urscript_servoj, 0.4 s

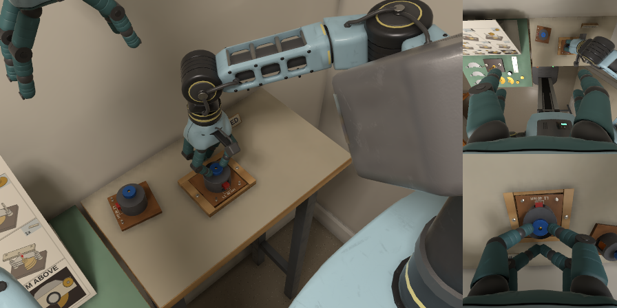R joints 87 26 -100 84 -91 78 149, 513 -96 64, 0 0 -100, 2 100 0, 18, tips 19 -16 130, 19 18 131, -19 5 126, -19 -5 126. L joints 132 14 -100 58 -55 111 -43, 485 85 446, 0 0 -100, 0 -100 0, 112, tips 19 66 131, 19 -66 131, -19 -66 131, -19 66 131. Torso joints 727. Base. Camera 46 187 765, 51 -36 -78, -62 -78 -4
servoj([1.5229, 0.4617, -1.7481, 1.4643, -1.5936, 1.3638, 2.5961]) # right
rq_move(214) # right
set_thumb([0.019, -0.016, 0.130]) # right
set_index([0.019, 0.018, 0.131]) # right
set_middle([-0.019, 0.005, 0.126]) # right
set_ring([-0.019, -0.005, 0.126]) # right
servoj([2.3019, 0.2421, -1.7511, 1.0182, -0.9560, 1.9392, -0.7433]) # left
rq_move(0) # left
set_thumb([0.019, 0.066, 0.131]) # left
set_index([0.019, -0.066, 0.131]) # left
set_middle([-0.019, -0.066, 0.131]) # left
set_ring([-0.019, 0.066, 0.131]) # left
set_torso([0.727])
set_base([0.000, 0.000, 0.0000])

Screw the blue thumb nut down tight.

servoj([1.5216, 0.4725, -1.7454, 1.4730, -1.5958, 1.3654, 2.7771]) # right
rq_move(248) # right
set_thumb([0.019, 0.014, 0.113]) # right
set_index([0.020, -0.029, 0.095]) # right
set_middle([-0.019, -0.026, 0.101]) # right
set_ring([-0.019, 0.026, 0.101]) # right
set_base([0.000, 0.000, 0.0001])
